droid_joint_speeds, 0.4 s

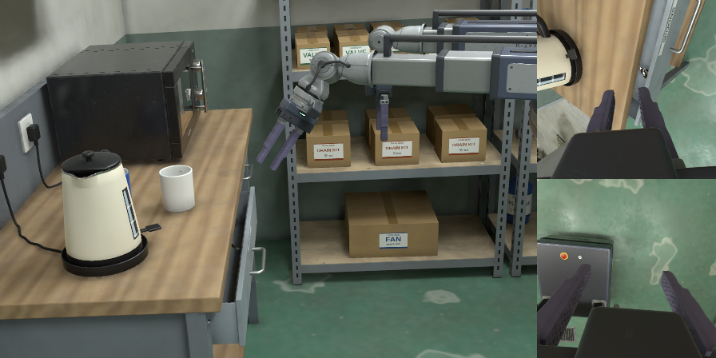R joints 20 16 19 0 -90 -20, 460 -319 256, 0 0 -100, 0 -100 0, 80. L joints -20 84 114 -23 -61 -46, 747 3 302, 57 16 -81, -77 -25 -59, 26. Torso joints 741. Camera 677 1452 830, 5 -93 -37, -100 -3 -6

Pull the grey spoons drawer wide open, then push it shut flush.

[0.02, -0.024, -0.025, 0.00, 0.00, -0.02, 0.00, -0.18, -0.017, -0.018, -0.11, 0.19, -0.31, 0.67, 0.000]
